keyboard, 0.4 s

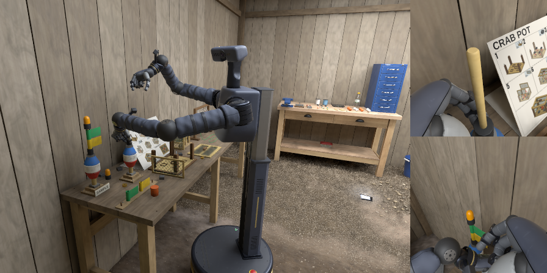R -341 133 1285, 4 77 -64, -100 0 -5, 33, tips 15 14 124, 15 79 125, 7 44 74, -10 40 66, -21 39 60. L -427 432 1309, 31 87 40, 79 0 -61, 19, tips 15 -28 124, 23 -62 125, 7 -62 125, -10 -41 57, -22 -41 51. Base. Camera 1428, 1 29 96, 100 -2 0

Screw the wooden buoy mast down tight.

L> e3 x15 ring -1 -1 -1
